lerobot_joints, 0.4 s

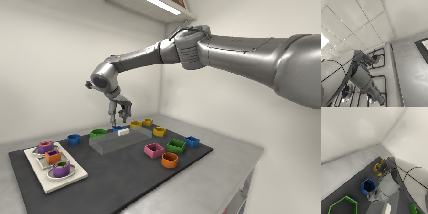R joints 89 69 -109 53 -98 80 -77, 665 -627 66, 0 0 -100, -17 -99 0, 36, tips 13 14 134, 16 86 135, 7 47 80, -11 44 71. L joints 86 35 -57 105 58 -100 79, 674 0 254, 0 0 -100, -100 0 0, 104, tips 9 10 133, 25 -112 135, 7 -113 135, -11 -113 131. Torso joints 670. Base. Camera 291 8 320, 28 -93 -23, -95 -30 9
{"right_j1.pos": 88.6, "right_j2.pos": 69.4, "right_j3.pos": -109.0, "right_j4.pos": 52.9, "right_j5.pos": -97.8, "right_j6.pos": 79.9, "right_j7.pos": -77.3, "right_grip.pos": 35, "right_thumb_x.pos": 12.6, "right_thumb_y.pos": 14.4, "right_thumb_z.pos": 134.3, "right_index_x.pos": 16.4, "right_index_y.pos": 86.2, "right_index_z.pos": 135.5, "right_middle_x.pos": 6.9, "right_middle_y.pos": 46.8, "right_middle_z.pos": 80.1, "right_ring_x.pos": -10.6, "right_ring_y.pos": 43.7, "right_ring_z.pos": 71.0, "left_j1.pos": 86.2, "left_j2.pos": 35.0, "left_j3.pos": -57.1, "left_j4.pos": 104.9, "left_j5.pos": 58.0, "left_j6.pos": -100.1, "left_j7.pos": 79.4, "left_grip.pos": 100, "left_thumb_x.pos": 8.8, "left_thumb_y.pos": 9.9, "left_thumb_z.pos": 133.1, "left_index_x.pos": 24.9, "left_index_y.pos": -112.5, "left_index_z.pos": 134.8, "left_middle_x.pos": 6.5, "left_middle_y.pos": -112.5, "left_middle_z.pos": 135.3, "left_ring_x.pos": -11.4, "left_ring_y.pos": -113.2, "left_ring_z.pos": 131.3, "t1.pos": 670.0, "forward.pos": 0.0, "left.pos": 0.0, "turn_left.pos": 0.0}

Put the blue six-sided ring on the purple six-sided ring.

{"right_j1.pos": 87.5, "right_j2.pos": 69.0, "right_j3.pos": -109.1, "right_j4.pos": 53.5, "right_j5.pos": -98.2, "right_j6.pos": 78.9, "right_j7.pos": -75.8, "right_grip.pos": 34, "right_thumb_x.pos": 13.3, "right_thumb_y.pos": 14.4, "right_thumb_z.pos": 134.3, "right_index_x.pos": 16.5, "right_index_y.pos": 86.4, "right_index_z.pos": 135.5, "right_middle_x.pos": 6.9, "right_middle_y.pos": 46.8, "right_middle_z.pos": 80.2, "right_ring_x.pos": -10.7, "right_ring_y.pos": 43.9, "right_ring_z.pos": 70.8, "left_j1.pos": 86.2, "left_j2.pos": 35.0, "left_j3.pos": -57.1, "left_j4.pos": 104.8, "left_j5.pos": 58.0, "left_j6.pos": -100.1, "left_j7.pos": 79.4, "left_grip.pos": 100, "left_thumb_x.pos": 8.8, "left_thumb_y.pos": 9.9, "left_thumb_z.pos": 133.1, "left_index_x.pos": 24.9, "left_index_y.pos": -112.5, "left_index_z.pos": 134.8, "left_middle_x.pos": 6.5, "left_middle_y.pos": -112.5, "left_middle_z.pos": 135.3, "left_ring_x.pos": -11.4, "left_ring_y.pos": -113.2, "left_ring_z.pos": 131.3, "t1.pos": 670.0, "forward.pos": -0.1, "left.pos": 0.0, "turn_left.pos": 0.0}
